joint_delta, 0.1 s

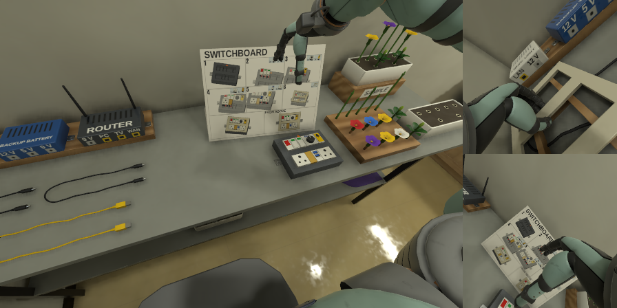R joints 84 88 -51 119 -128 95 -155, 487 -276 326, 0 0 -100, 100 0 0, 81, tips 13 -10 103, 18 89 104, 3 90 105. L joints 54 80 -77 49 133 -32 -13, 530 643 27, 0 0 -100, -98 -21 0, 17, tips 13 -26 104, 18 -55 105, 3 -55 105. Torso joints 235. Base. Camera 139 -23 551, 55 -21 -80, -30 -95 4

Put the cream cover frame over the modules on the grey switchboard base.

R500501500501500500500500 L514521492526486495525485t501487496i499508498m500506498 B500500500
